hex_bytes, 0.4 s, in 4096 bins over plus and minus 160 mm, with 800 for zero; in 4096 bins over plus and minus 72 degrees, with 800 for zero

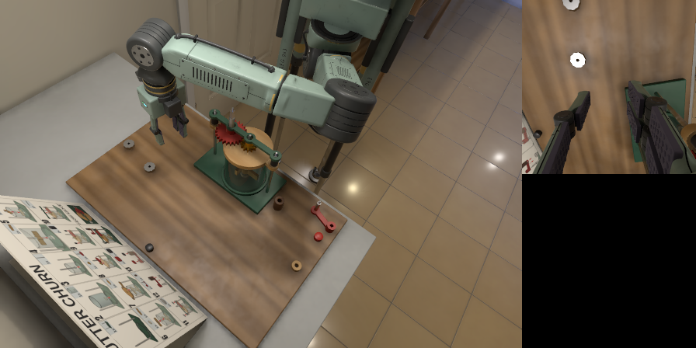R -147 655 526, 1 100 0, 74 -1 67, 44. Base. Camera 807, 9 84 54, 99 -11 0

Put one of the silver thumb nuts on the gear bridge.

8B15A2ADF7FD803845A20800800800
